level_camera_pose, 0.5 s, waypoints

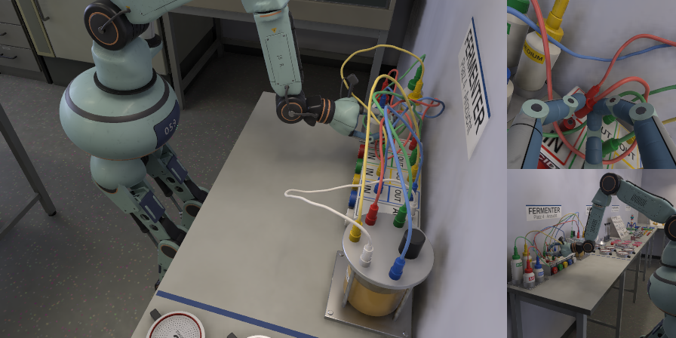R 329 622 808, 97 23 -3, -1 -9 -100, 7, tips 0 -16 146, 6 7 142, -5 7 143. Base. Camera 756, -1 69 72, 100 1 0
R582655452597523497499491400007t500500500i500500500m500500500 B500500500

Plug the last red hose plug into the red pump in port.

R582658453597525497500485401004t500521488i484488488m517486486
